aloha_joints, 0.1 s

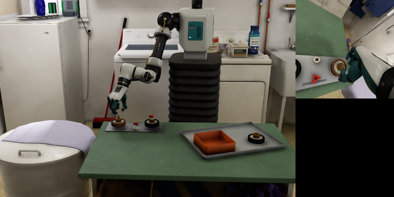R joints 24 11 85 -3 -74 21, 565 -342 900, 0 1 -100, 92 -38 -1, 23, tips 17 21 107, 16 73 108, 6 43 74, -10 40 66, -21 39 58. Torso joints 407. Base. Camera 2096 105 1494, -93 -18 -31, -19 98 -1
[0.427, 0.188, 1.477, -0.046, -1.294, 0.367, 0.24, 0.017, 0.021, 0.107, 0.016, 0.073, 0.108, 0.006, 0.043, 0.074, -0.010, 0.040, 0.066, -0.021, 0.039, 0.058, 0.407, 0.000, 0.000, 0.000]

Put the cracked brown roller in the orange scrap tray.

[0.418, 0.211, 1.468, -0.024, -1.277, 0.367, 0.24, 0.017, 0.021, 0.107, 0.016, 0.073, 0.108, 0.006, 0.043, 0.073, -0.010, 0.040, 0.065, -0.021, 0.039, 0.058, 0.407, 0.000, 0.000, 0.000]
